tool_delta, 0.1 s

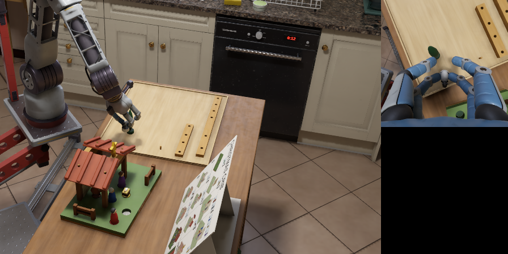R -169 1144 1636, 26 89 38, 83 -1 -56, 29, tips 18 -22 147, 18 22 147, -18 14 145, -18 -15 145. Base. Camera 1253, 3 58 81, 100 -5 0

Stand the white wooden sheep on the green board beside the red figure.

R519512435503497491499t500500500i500500500m500494497r500506498 B500500500
